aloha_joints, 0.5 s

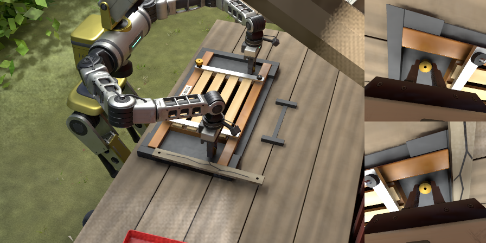R joints 103 46 -107 88 -81 83 -141, 500 -258 881, 0 0 -100, 0 -100 0, 29. L joints 92 46 -90 88 91 -92 42, 500 247 883, 0 0 -100, 0 -100 0, 29. Torso joints 322. Base. Camera 874 -1475 2130, -28 70 -66, 93 36 -1
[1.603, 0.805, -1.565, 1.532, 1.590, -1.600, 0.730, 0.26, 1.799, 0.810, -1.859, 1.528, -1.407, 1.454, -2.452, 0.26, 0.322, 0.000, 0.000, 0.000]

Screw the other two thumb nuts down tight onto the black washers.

[1.690, 0.693, -1.508, 1.414, 1.639, -1.721, 1.320, 0.01, 1.871, 0.721, -1.799, 1.429, -1.345, 1.572, -2.454, 0.00, 0.322, 0.000, 0.000, 0.000]
